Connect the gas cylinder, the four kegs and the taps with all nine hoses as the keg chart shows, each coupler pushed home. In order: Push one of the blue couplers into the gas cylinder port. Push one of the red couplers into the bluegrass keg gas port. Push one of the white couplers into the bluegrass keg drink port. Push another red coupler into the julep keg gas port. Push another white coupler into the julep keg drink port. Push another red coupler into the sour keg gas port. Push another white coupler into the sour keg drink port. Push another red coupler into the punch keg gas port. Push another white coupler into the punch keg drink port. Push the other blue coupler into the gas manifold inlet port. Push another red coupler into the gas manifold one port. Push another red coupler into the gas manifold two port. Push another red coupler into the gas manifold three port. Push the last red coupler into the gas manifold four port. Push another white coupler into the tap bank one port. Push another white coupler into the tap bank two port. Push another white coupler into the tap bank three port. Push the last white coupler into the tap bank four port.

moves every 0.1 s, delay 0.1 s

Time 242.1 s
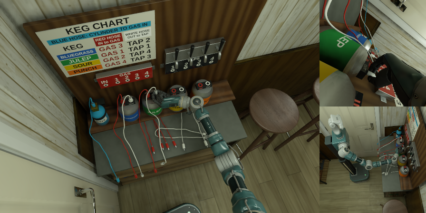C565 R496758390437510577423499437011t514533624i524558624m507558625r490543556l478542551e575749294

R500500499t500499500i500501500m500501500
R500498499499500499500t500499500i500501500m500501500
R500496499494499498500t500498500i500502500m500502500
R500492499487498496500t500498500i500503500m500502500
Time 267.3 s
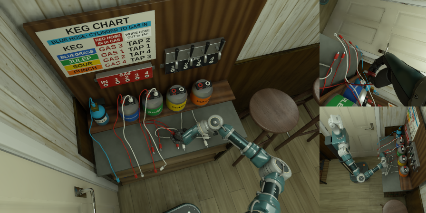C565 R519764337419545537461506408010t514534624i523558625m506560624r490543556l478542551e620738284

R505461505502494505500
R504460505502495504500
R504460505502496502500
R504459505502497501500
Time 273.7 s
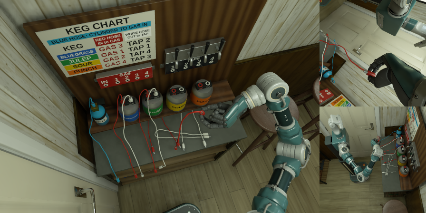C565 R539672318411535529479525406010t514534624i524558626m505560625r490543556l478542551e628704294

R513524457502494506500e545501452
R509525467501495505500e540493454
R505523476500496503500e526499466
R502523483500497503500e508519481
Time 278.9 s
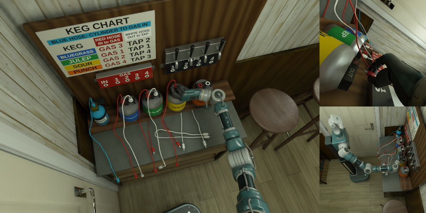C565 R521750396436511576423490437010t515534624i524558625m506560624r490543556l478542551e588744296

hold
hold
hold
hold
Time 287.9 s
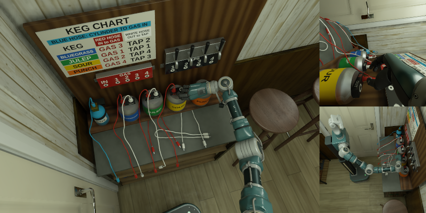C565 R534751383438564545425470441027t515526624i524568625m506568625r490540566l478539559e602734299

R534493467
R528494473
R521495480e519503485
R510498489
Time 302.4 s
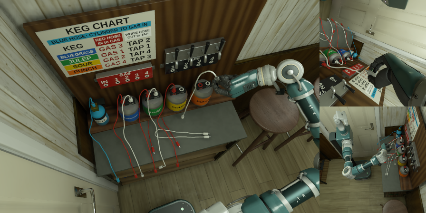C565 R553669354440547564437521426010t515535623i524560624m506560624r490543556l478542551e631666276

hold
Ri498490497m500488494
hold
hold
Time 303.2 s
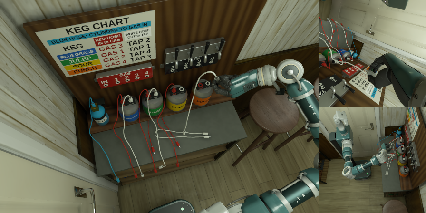C565 R553669354440547564437521426010t515535623i523560625m507560624r490543556l478542551e631666276

hold
hold
hold
hold
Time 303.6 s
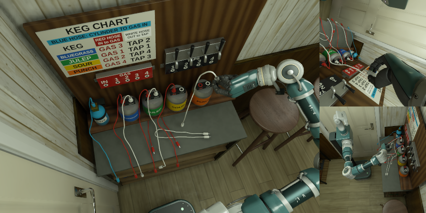C565 R553669354440547564437521426010t515535623i523560625m507560624r490543556l478542551e631666276

hold
hold
hold
hold
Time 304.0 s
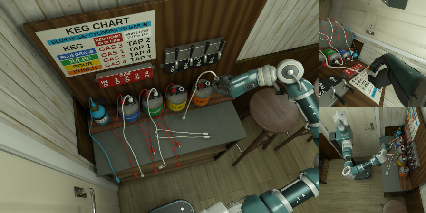C565 R553669354440547564437521426010t515535623i523560625m507560624r490543556l478542551e631666276

hold
hold
hold
hold
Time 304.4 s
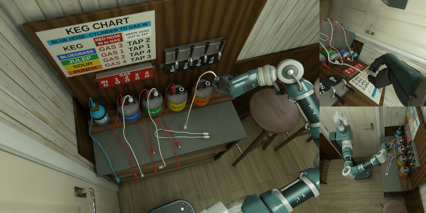C565 R553669354440547564437521426010t515535623i523560625m507560624r490543556l478542551e631666276

hold
hold
hold
hold
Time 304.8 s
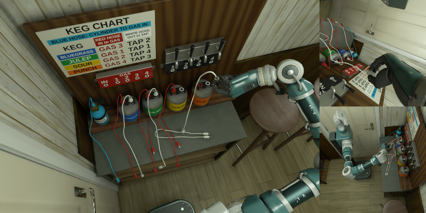C565 R553669354440547564437521426010t515535623i523560625m507560624r490543556l478542551e631666276

hold
hold
hold
hold
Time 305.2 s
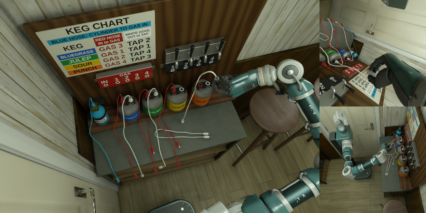C565 R553669354440547564437521426010t515535623i523560625m507560624r490543556l478542551e631666276

hold
hold
hold
hold
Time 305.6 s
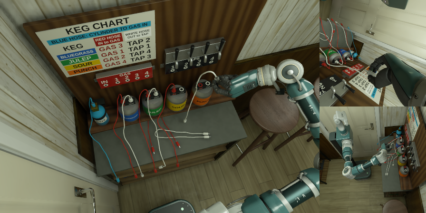C565 R553669354440547564437521426010t515535623i523560625m507560624r490543556l478542551e631666276

hold
hold
hold
hold
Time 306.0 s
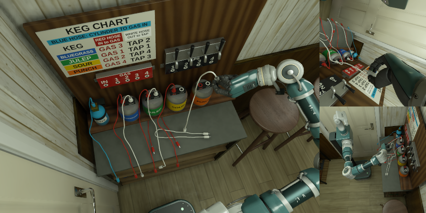C565 R553669354440547564437521426010t515535623i523560625m507560624r490543556l478542551e631666276

hold
hold
hold
hold
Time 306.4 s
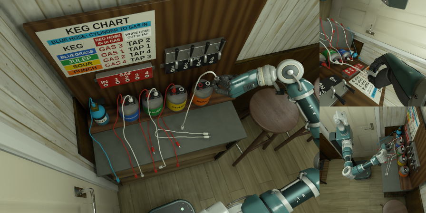C565 R553669354440547564437521426010t515535623i523560625m507560624r490543556l478542551e631666276

hold
hold
R502499485502496501500t502521492
R505499471504491502500t502520493i499491497
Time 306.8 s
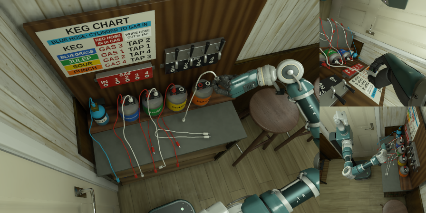C565 R553669352439547564438522425010t515535623i523560625m507560624r490543556l478542551e632667275

R508499458506486503500t502519493m499489494
R509500452507484504500i499492497
R509503450507482504500t502518493
R509507450507482504500t501518493m499490495
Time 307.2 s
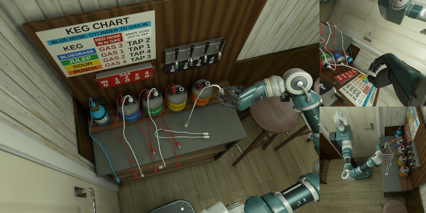C565 R556669334424538553454526415010t516534623i523560624m506559624r490543556l478542551e637682270

R508512451507482505500
R508517453507482505500
R508523456506483505500e499551490
R507530459505484505500e496552487
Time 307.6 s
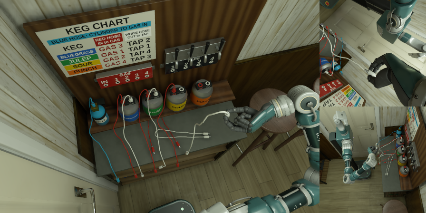C565 R559675315411527537473533410010t516534623i523560624m506559624r490543556l478542551e638702267

R506538465504487505500e493553484
R504543473504489504500e490552483
R503548482502492504500
R501550490500494503500
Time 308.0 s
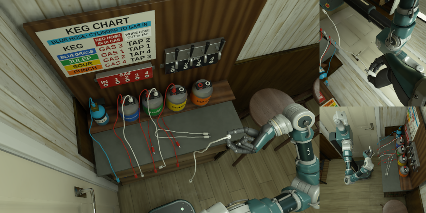C565 R561692303405519524484537408010t516534623i523560624m506559624r490543556l478542551e634724260

R499551496499497503500
R498551501499499502500
R497551506499500502500e494519478
R496550510498501502500e500507479
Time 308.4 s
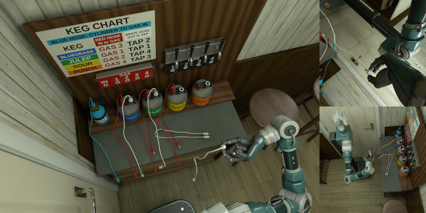C565 R561713304403515521485535407010t516534623i523560624m506559624r490543556l478542551e629737252

R494547516497503503500e498506487
R492544521497505503500
R488539529496506503500
R486533534496507504500
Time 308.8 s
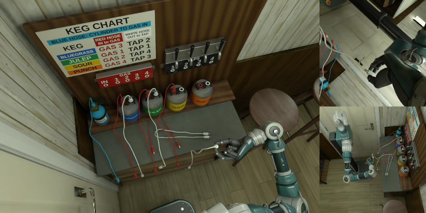C565 R559730311404512525480531407010t516534623i523560624m506559624r490543556l478542551e627740249

R484524539496508504500
R482517542495509504500
R481509545495510503500
R481503546495511503500t500518494i499493498m500491496
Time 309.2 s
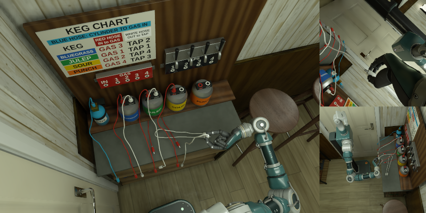C565 R553740328406508534468522408010t516534623i523560624m506559624r490543556l478542551e622743260

R481497546495511503500
R480494545495511504500
R480493546495512504500e478506529
R481493546495512503500e476506528
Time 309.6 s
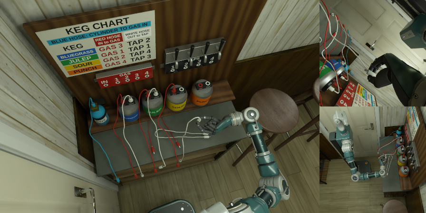C565 R545739348412506547454514412011t516534624i523560625m507559624r490543556l478542551e615745272

R481493546495511503500
R482493546496511503500
R482495546496512503500
R483496546496512503500
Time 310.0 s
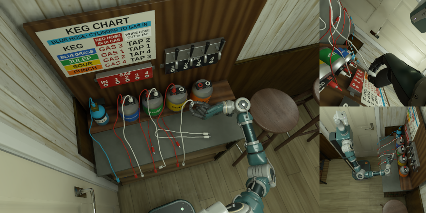C565 R538738371421506561440506421011t516534624i523560625m507559624r490543556l478542551e605745284

R484497547497513503500
R486501547498513502500
R489511543499512501500
R492520537500511500500
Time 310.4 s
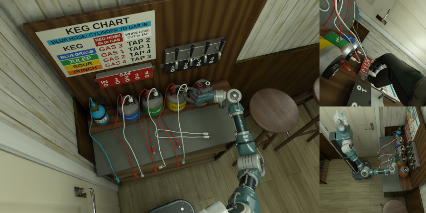C565 R533739388430506571429502430011t516534624i523560625m507559624r490543556l478542551e595744294

R495525524500508500500
R497525511500505500500
R499516502
hold
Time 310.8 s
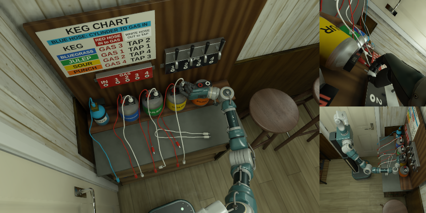C565 R531749397437506577423502437011t516534624i523560625m507559624r490543556l478542551e589745296

hold
hold
hold
hold
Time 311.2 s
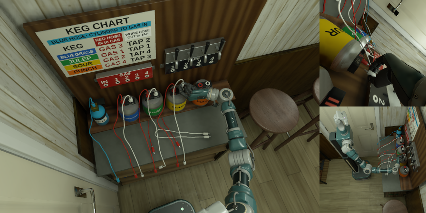C565 R532750397437506578422502437011t516534624i523560625m507559624r490543556l478542551e589745296

R500497500
hold
hold
hold
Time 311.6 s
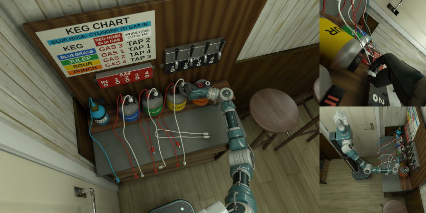C565 R532749398437506578422501437011t516534624i523560625m507559624r490543556l478542551e589745296

hold
Rt501519493m499491496
hold
hold
